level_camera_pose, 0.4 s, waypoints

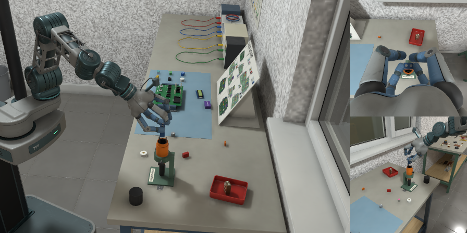R -6 796 1152, 74 67 -4, -51 52 -69, 30, tips 0 -21 154, 14 0 151, 0 28 157, -28 0 157. Camera 1059, 2 56 83, 100 -4 0
R499699538574567496449552431030t500500500i500500500m500500500r500500500

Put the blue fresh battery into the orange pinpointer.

R499700538574567497450552431012t500502499i498500499m500482492r518500492
